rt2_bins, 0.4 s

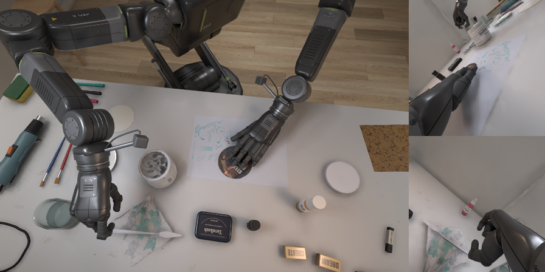R 535 -603 863, 28 -20 -94, 75 -56 35, 13, tips 17 27 107, 17 67 108, 6 44 74, -10 40 66, -21 39 59. L 552 -179 713, 4 -24 -97, -17 95 -24, 30, tips 56 -104 75, 27 -144 96, 4 -154 100, -18 -145 97, -40 -123 85. Camera 689 -434 1381, -35 21 -91, 59 80 -4

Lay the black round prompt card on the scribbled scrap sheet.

0 128 128 128 128 128 128 221 128 128 128 128 128 129 128 128 128 128 128 128 128 128 128 128 128 128 128 128 128 178 128 128 128 128 128 128 128 129 129 128 128 128 128 128 128
